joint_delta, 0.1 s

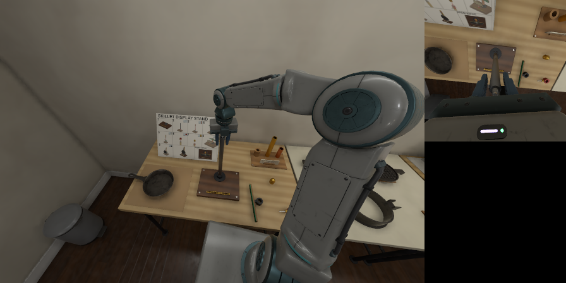R joints 13 21 52 105 -18 63 -151, 456 222 324, -1 1 -100, 30 -95 -1, 34. Torso joints 582. Base. Camera 2 168 792, 68 15 -71, 22 -98 0

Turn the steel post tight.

R504499502501505497496466 B500500500
